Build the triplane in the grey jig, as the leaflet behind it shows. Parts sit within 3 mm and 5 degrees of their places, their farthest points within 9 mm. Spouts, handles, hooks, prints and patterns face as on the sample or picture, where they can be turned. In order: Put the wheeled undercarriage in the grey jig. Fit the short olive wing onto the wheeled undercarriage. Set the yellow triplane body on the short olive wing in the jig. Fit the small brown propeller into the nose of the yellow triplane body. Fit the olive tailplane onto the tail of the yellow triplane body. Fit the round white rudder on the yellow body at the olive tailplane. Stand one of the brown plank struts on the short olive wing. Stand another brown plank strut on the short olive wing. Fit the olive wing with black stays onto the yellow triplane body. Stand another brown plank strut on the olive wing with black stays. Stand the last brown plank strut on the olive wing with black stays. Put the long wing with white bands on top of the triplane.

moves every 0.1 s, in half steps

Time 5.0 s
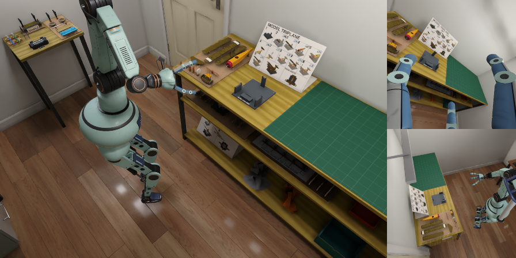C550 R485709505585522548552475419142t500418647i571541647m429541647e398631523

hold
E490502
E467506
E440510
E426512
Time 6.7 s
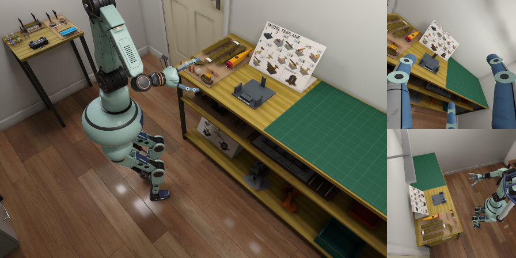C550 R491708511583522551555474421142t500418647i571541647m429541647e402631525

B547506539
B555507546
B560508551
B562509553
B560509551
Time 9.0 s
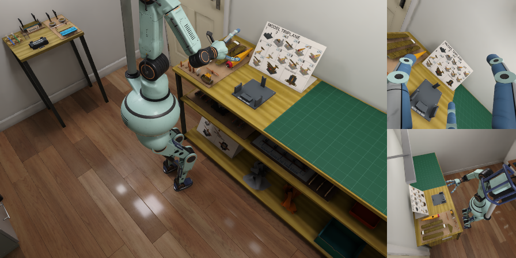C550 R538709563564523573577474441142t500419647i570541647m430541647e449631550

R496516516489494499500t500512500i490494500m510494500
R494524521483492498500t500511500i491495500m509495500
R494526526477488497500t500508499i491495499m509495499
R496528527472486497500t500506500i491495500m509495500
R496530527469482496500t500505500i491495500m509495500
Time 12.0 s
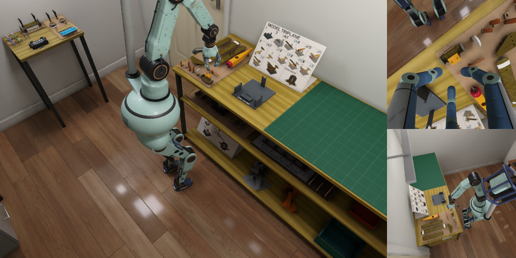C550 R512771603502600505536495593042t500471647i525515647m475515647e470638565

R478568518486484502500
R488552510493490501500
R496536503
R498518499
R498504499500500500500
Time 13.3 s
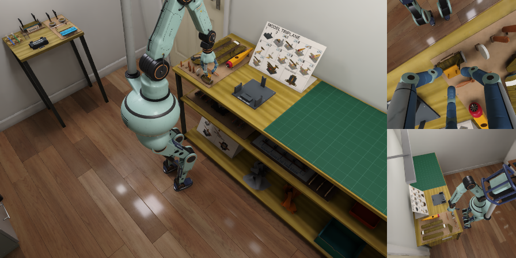C550 R510784605503600501531498595042t500471647i525515647m475515647e479645575

R499530502
R500526500
R500518500
R498510499
hold
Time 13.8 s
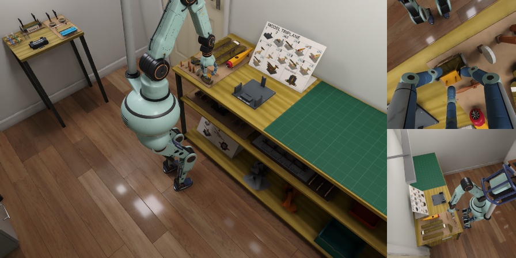C550 R509789605503600501530498595042t500471647i525515647m475515647e482648578

hold
Rt500506500i494497500m506497500
Rt500512500i489494500m511494500
Rt500507500i494497500m506497500
Rt500504498i495497497m505497497
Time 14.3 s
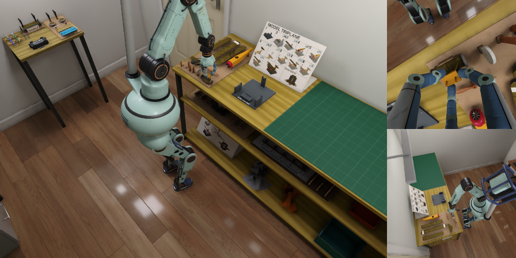C550 R509790605503600501530498595029t500478647i520511648m480512648e482648578

Rt500506497i491495495m509494495
Rt500507496m509494495
hold
Rt500506497i493496497
hold
hold
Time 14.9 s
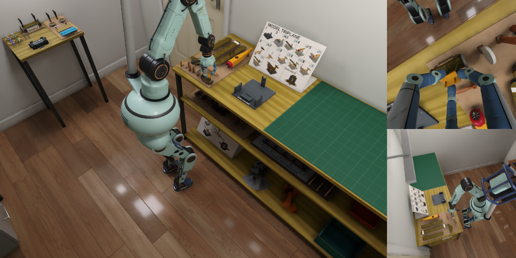C550 R509790605503600501530498595027t500479646i518511646m481511646e482648578

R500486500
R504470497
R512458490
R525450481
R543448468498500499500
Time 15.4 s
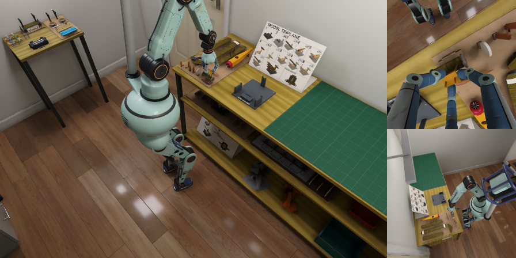C550 R512781603503600501530498595027t500479646i518510646m481511646e478643573

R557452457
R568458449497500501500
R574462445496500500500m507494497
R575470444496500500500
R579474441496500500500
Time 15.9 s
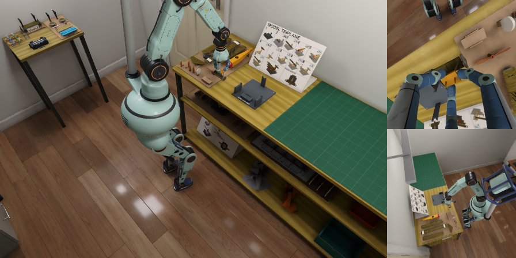C550 R530770589503600499530500595027t500479646i518510646m481511646e479641564

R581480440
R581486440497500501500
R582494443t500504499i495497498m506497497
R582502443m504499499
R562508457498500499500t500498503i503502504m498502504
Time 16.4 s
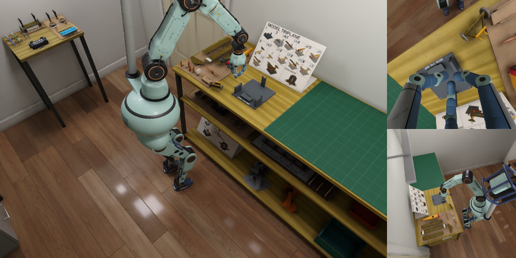C550 R550767575502600498530501595010t500485643i511506643m489506643e489646559

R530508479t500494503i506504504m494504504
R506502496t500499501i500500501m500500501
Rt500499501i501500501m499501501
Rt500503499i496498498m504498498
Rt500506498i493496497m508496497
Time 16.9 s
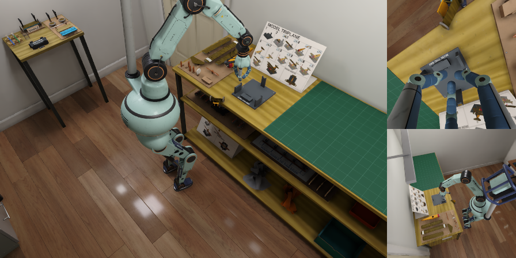C550 R556768571503600497530502595015t500483646i513507646m487507646e491647559

Rt500501500i500500501m501500500
Rt500500501i500500501m500500501
R500494500t500496501i504502501m495502501
R500490500t500491501i509505501m490505501
R500492500t500488500i513508501m486508501
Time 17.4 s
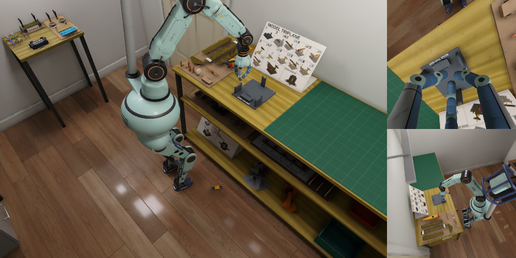C550 R556767571503600497530502595017t500481646i513508646m486508645e491647559

Rt500490500i512507501
Rt500494500
hold
hold
hold
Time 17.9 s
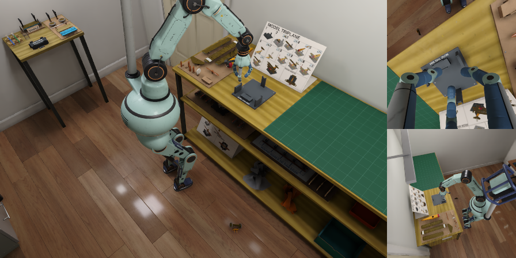C550 R556766571503600497530502595042t500471646i525515647m475514646e491647559

hold
hold
hold
hold
hold
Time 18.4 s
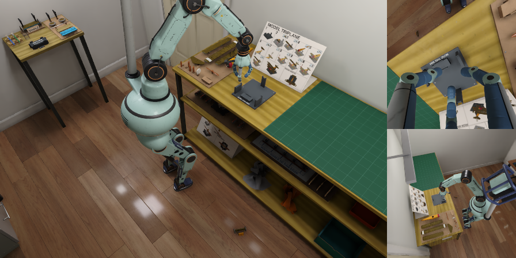C550 R556766571503600497530502595042t500471646i525515647m475514646e491647559

E491500
E471500
E444500
E416500
E389500
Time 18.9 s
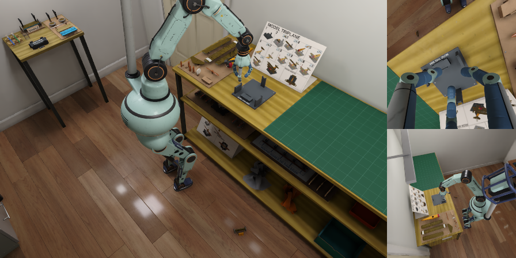C550 R556766571503600497530502595042t500471646i525515647m475514646e491647559

E366500
E348500
E336500
E332500
E333500
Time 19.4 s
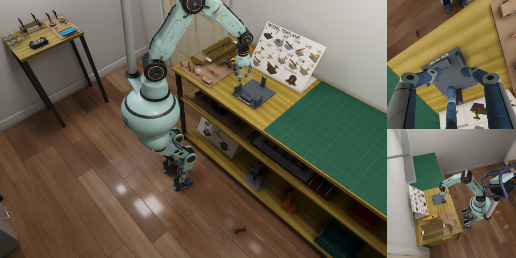C550 R556766571503600497530502595042t500471646i525515647m475514646e491647559

E342500
E358500
E380500
E405500
E436500
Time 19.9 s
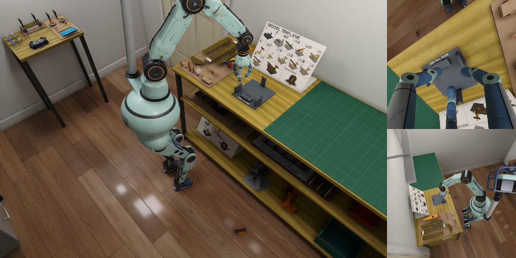C550 R556766571503600497530502595042t500471646i525515647m475514646e491647559

hold
hold
hold
hold
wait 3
E503500
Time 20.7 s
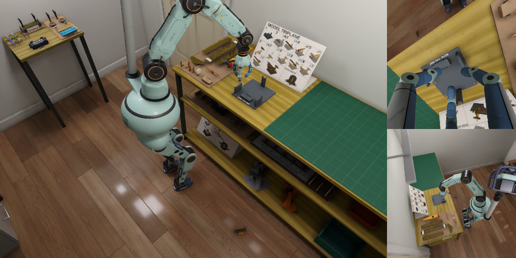C550 R556766571503600497530502595042t500471646i525515647m475514646e491647559

E517500
E541500
E570500
E598500
E624500
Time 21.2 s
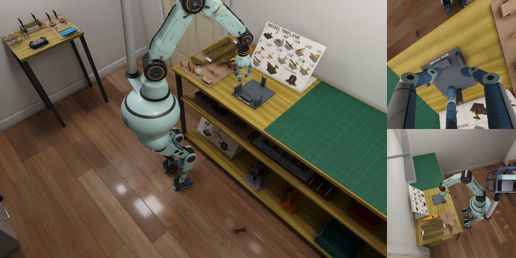C550 R556766571503600497530502595042t500471646i525515647m475514646e491647559

E644500
E659500
E667500
E668500
E663500
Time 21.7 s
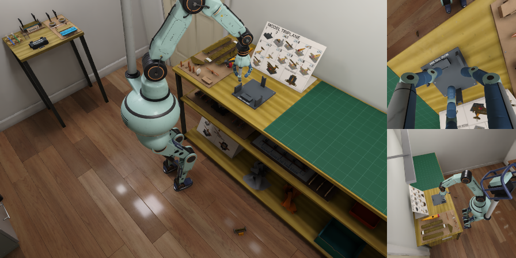C550 R556766571503600497530502595042t500471646i525515647m475514646e491647559

E651500
E632500
E608500
E579500
E548500
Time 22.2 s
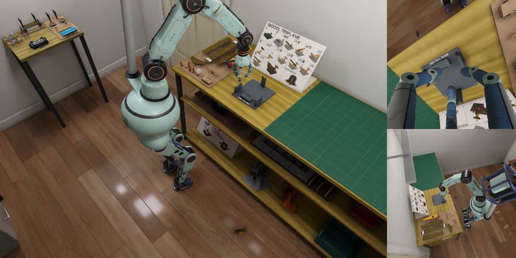C550 R556766571503600497530502595042t500471646i525515647m475514646e491647559

hold
hold
hold
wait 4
B500499500
B500497499
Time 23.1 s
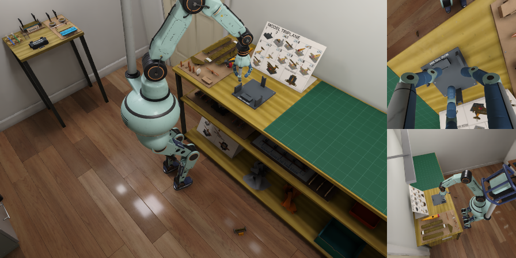C550 R556766571503600497530502595042t500471646i525515647m475514646e491647558

B499495499
R501500498 B498493498
B498490498
B498488497
B498486497
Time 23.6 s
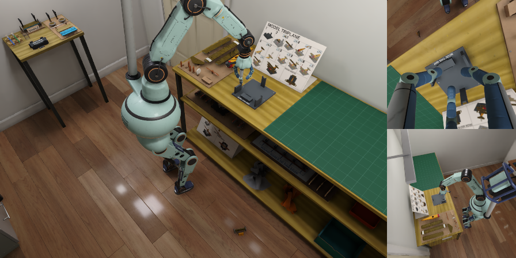C550 R558766565503600497531502595042t500471646i525515647m475514646e492647554

B497483496
B497481496
B496479495
B496478495
B496476495
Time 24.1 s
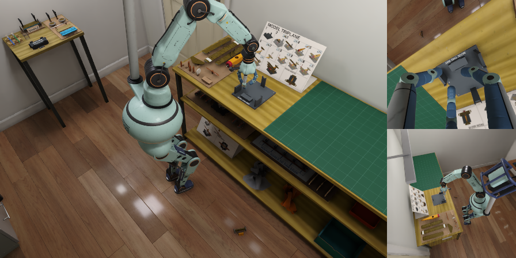C550 R562766553502600497532502595042t500471646i525515647m475514646e496647543

B496474494
B495472493
B495470493
B495469493
B494467493
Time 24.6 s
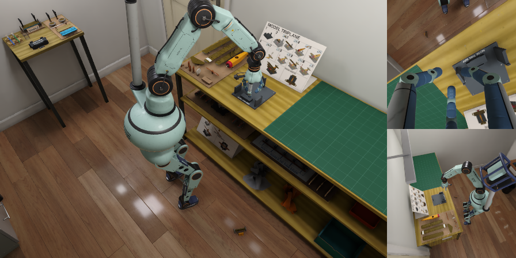C550 R567766536502600497535502594042t500471646i525515647m475514646e501647527

B494466492
B494465492
B494464492
B493463492
B493462491
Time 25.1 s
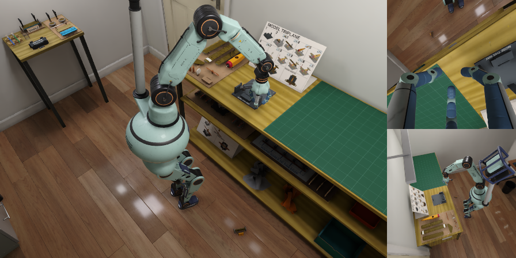C550 R573766514502600497537502593042t500471646i525515647m475514646e507647507

B493461491
B493460491
B493460491
B493460490
B493460490
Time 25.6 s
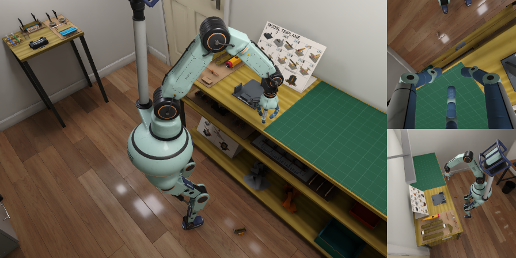C550 R579766488502600497541502591042t500471646i525515647m475514646e513647484

B493460491
B493459491
B493460491
B493460491
B493461491
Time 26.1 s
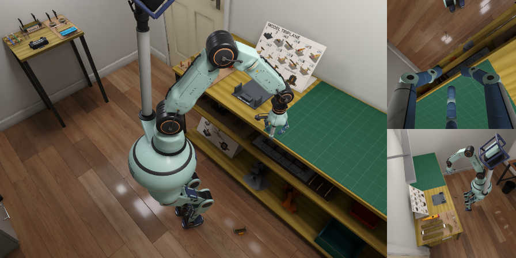C550 R584766465502600497544502590042t500471646i525515647m475514646e518647460

B493462491
B493462491
B493462491
B494464492
B494465492
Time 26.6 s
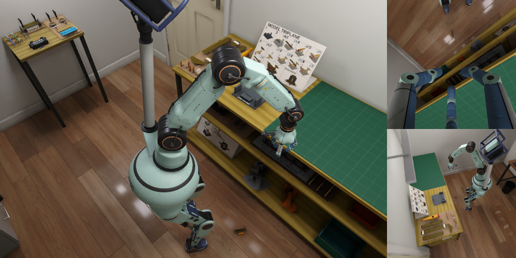C550 R588766440502600497547502588042t500471646i525515647m475514646e521647438

B494466493
B494468493
B495470493
B495471493
B495472494
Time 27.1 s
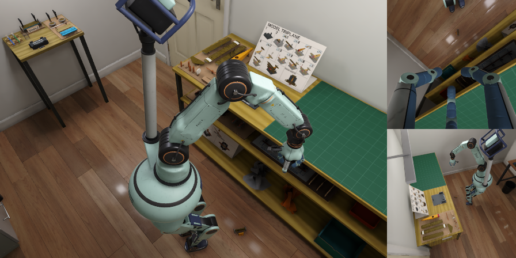C550 R591766418502600497549502587042t500471646i525515647m475514646e524647420

B495474494
B496476494
B497478495
B497480496
B497482496
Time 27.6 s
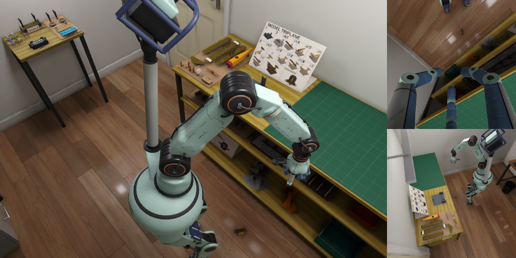C550 R592766404502600497551502586042t500471646i525515647m475514646e526647406

B497484496
B497486496
B498488497
B499491498
B499493499
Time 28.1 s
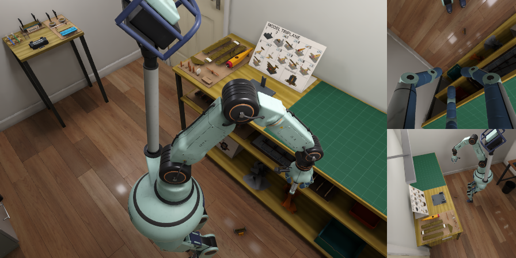C550 R593766394502600497552502585042t500471646i525515647m475514646e527647398

B499495499
hold
hold
hold
hold
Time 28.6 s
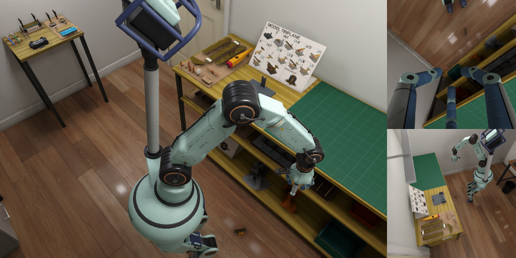C550 R593766393502600496552502585042t500471646i525515647m475514646e527647397

R498506500
R498516500e498518500
R498526500e496532501
R496532499e494542501
R500536500500500500500e496544501
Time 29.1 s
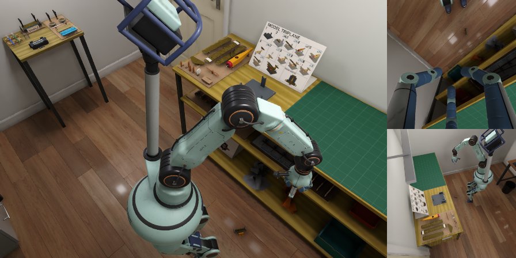C550 R593772392502600496552502585042t500471646i525515647m475514646e526652397

R502546500e500548500
R502552500e504548501
R500546500e502544500
R500540500e500542500
R502538498e498540500
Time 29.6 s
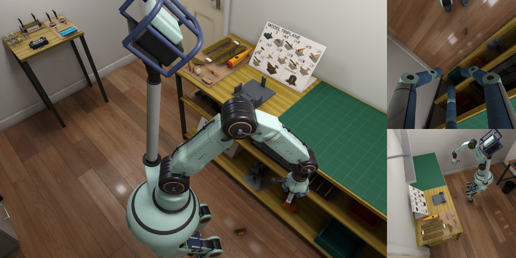C550 R593784393501600496552502585042t500471646i525515647m475514646e527665397

R502542500e500542500
R500540500e498540502
R500540500e498540502
R500542500e500542500
R502544500e502542500
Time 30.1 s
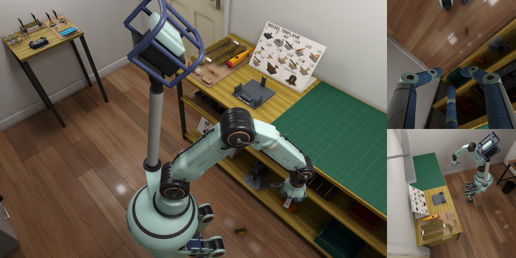C550 R593796393501600496552502585042t500471646i525515647m475514646e527676397

R502544500e502542502
R500544500e502542502
R500544500e502542502
R500544500e502542502
R502540500e502540502
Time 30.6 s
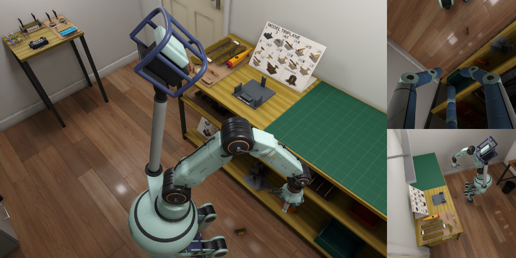C550 R593808393501600496552502585042t500471646i525515647m475514646e527688398

R502540500e502540502
R500542500e502540502
R500540500e502540502
R502540500e501538504
R500538500e499538504
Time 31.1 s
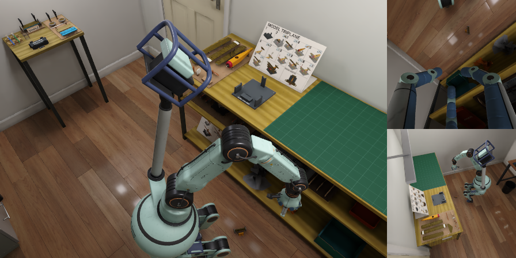C550 R594819393501600496552502585042t500471646i525515647m475514646e528699398

R500538500e499538504
R500538500e499538504
R500538500e499536504
R498534500e499532504
R498528500e498528502
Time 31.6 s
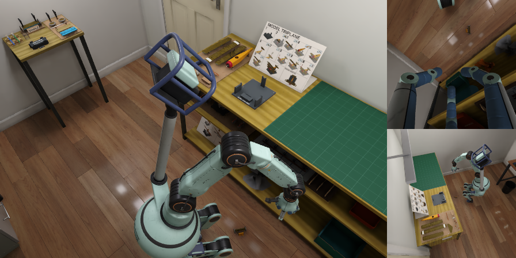C550 R594829393501600496552502585042t500471646i525515647m475514646e528709399

R500518500e498518502
R500510500
hold
hold
hold
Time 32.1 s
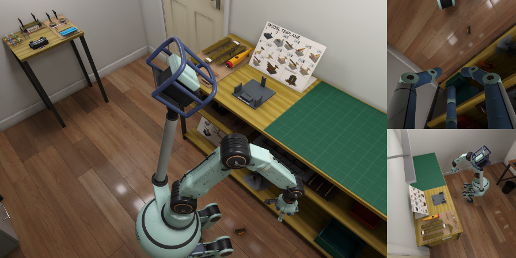C550 R593831392501600496552502585042t500471646i525515647m475514646e528711399

R501516504500498500500t500497500i503502500m496502500
R502534509502496500500
R505558513503492503500m497502500
R506578518505488505500t500499500i501500500
R505594522505486505500
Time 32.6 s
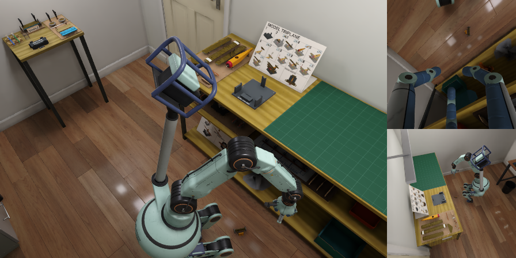C550 R594843395499600499547502588049t500468646i528517647m472516646e536717400

R503602523503486503500
R503606525503486503500
R503606525505486503500
R501606523505486503500
R499604522503486503500
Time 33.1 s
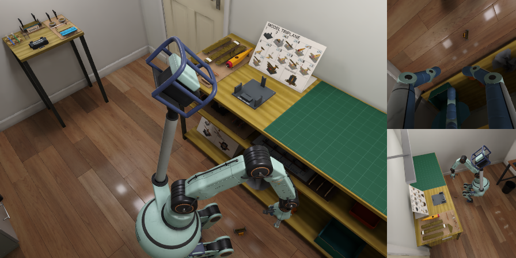C550 R595872402495600502535500594049t500468646i528516647m471516646e552735402

R497606524503486503500
R495604523503486503500
R493606521503486503500
R493606523504488501500
R489606522502488500500
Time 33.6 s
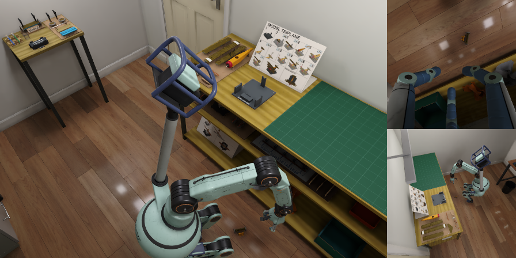C550 R594901408491600504522498597049t500468646i528516647m471516646e564759405

R487606520502488500500
R486604519502486500500
R483604521504486501500
R481604520504488501500
R477604520502488500500
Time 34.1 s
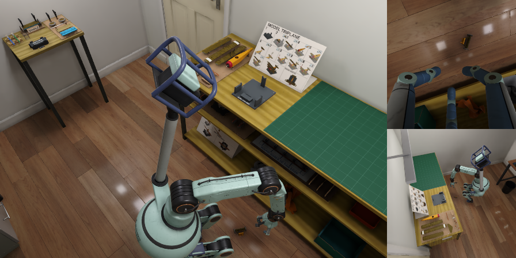C550 R589929414489599505510496599049t500468646i528516647m471516646e569785409

R473604521502488498500
R471602518502488498500
R468602517504488501500
R465602519504488499500
R462600516504488499500
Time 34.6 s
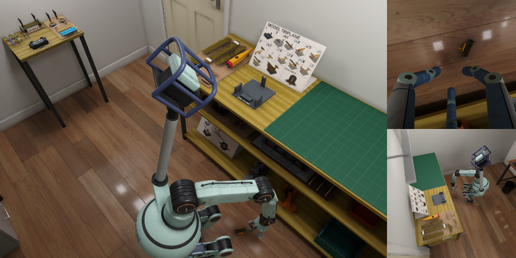C550 R581958419488599506499494600049t500468646i528516647m471516646e566812412

R460598516504488499500
R455596517504488499500
R453592516502488498500
R456580513502488498500
R461566510504490499500
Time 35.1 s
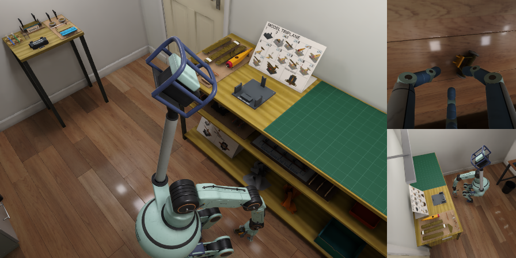C550 R569983423487599507487491599049t500468646i528516647m471516646e555837413

R472546508504494499500
R480530506502496498500
R491516502
hold
hold
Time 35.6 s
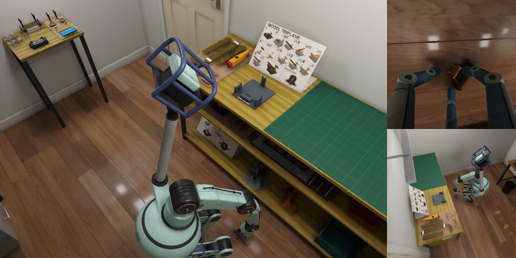C550 R564990424487599509483489598049t500468646i528516647m471516646e550845413

hold
hold
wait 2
R494504501501500496500
R490510500500500492500
R490518498500500492500
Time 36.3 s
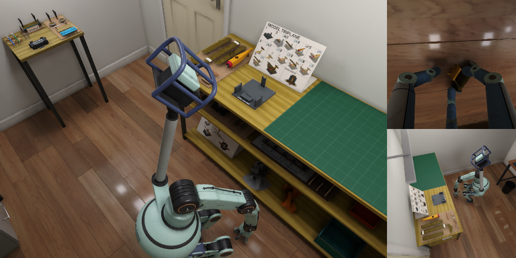C550 R563992424491599508483490598049t500468646i528516647m471516646e550845414

R494522499502500492500
R496522499501502494500
R496522499501502494500
R500518500501500494500
R498514500503500497500
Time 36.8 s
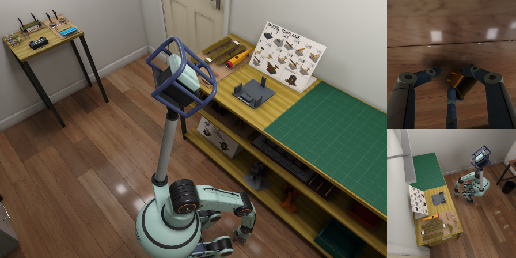C550 R562997424496599510483490598049t500468646i528516647m471516646e546850413

hold
hold
hold
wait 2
R500502500
R500504500
